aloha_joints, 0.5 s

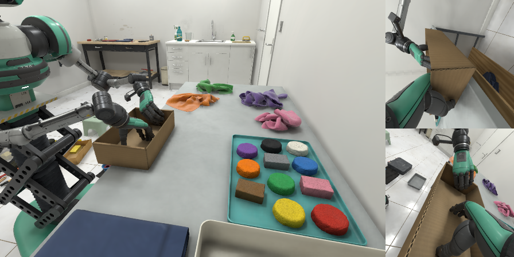R joints 48 20 -35 80 65 -79 -48, 548 -58 836, 2 1 -100, 21 98 2, 92, tips 16 -4 124, 21 103 125, 4 103 125, -12 102 121, -28 101 104. L joints 28 34 -26 104 54 -54 -75, 571 130 847, 69 5 -73, -5 100 2, 5, tips 14 -38 123, 21 -58 124, 4 -58 124, -12 -61 121, -27 -61 109. Torso joints 242. Base. Camera 878 -609 1228, -18 86 -47, 98 21 0
[0.486, 0.587, -0.459, 1.809, 0.942, -0.936, -1.314, 0.05, 0.014, -0.038, 0.123, 0.021, -0.058, 0.124, 0.004, -0.058, 0.124, -0.012, -0.061, 0.121, -0.027, -0.061, 0.109, 0.843, 0.356, -0.608, 1.399, 1.138, -1.375, -0.837, 0.96, 0.016, -0.004, 0.124, 0.021, 0.103, 0.125, 0.004, 0.103, 0.125, -0.012, 0.102, 0.121, -0.028, 0.101, 0.104, 0.242, 0.000, 0.000, 0.000]

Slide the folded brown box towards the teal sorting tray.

[0.478, 0.591, -0.459, 1.817, 0.938, -0.925, -1.316, 0.00, 0.016, -0.051, 0.118, 0.021, -0.053, 0.123, 0.004, -0.056, 0.123, -0.012, -0.060, 0.120, -0.027, -0.061, 0.109, 0.930, 0.369, -0.586, 1.476, 1.163, -1.508, -0.728, 1.00, 0.015, -0.012, 0.123, 0.021, 0.105, 0.124, 0.004, 0.103, 0.127, -0.012, 0.107, 0.121, -0.028, 0.104, 0.102, 0.241, 0.000, 0.000, 0.000]
